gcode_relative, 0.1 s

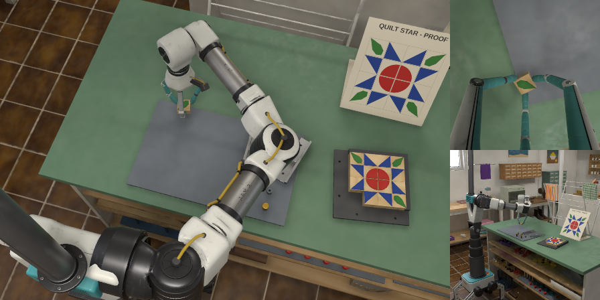R 584 -29 56, 0 0 -100, -70 71 0, 40, tips 0 -27 199, 21 13 199, -24 15 200. Base. Camera -82 -333 1333, 39 10 -91, 25 -97 0

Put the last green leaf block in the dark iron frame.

G91 G1 X-6.7 Y-22.0 Z2.6 A0.0 B-0.2 C-0.1 S24.8
M100 (index) 0.9 0.2 0.9
M100 (middle) -1.8 0.6 0.3
